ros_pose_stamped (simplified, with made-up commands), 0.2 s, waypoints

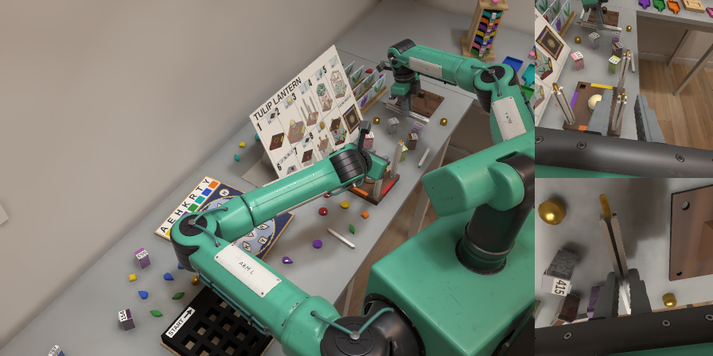R 671 -598 48, -25 -8 -96, 29 -96 1, 13. L 476 -237 205, 22 -83 -51, -97 -25 -1, 27. Base. Camera -142 580 1176, 55 -41 -73, -60 -80 -1
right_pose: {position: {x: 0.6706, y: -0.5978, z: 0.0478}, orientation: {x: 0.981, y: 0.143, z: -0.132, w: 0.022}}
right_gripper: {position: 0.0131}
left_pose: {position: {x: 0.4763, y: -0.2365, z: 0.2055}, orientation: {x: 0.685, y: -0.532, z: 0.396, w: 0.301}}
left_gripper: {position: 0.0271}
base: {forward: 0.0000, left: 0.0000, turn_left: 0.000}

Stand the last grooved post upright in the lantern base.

right_pose: {position: {x: 0.6618, y: -0.5550, z: 0.1312}, orientation: {x: 0.954, y: 0.299, z: 0.028, w: -0.011}}
right_gripper: {position: 0.0000}
left_pose: {position: {x: 0.4757, y: -0.2364, z: 0.2056}, orientation: {x: 0.684, y: -0.533, z: 0.398, w: 0.301}}
base: {forward: 0.0000, left: -0.0003, turn_left: 0.000}
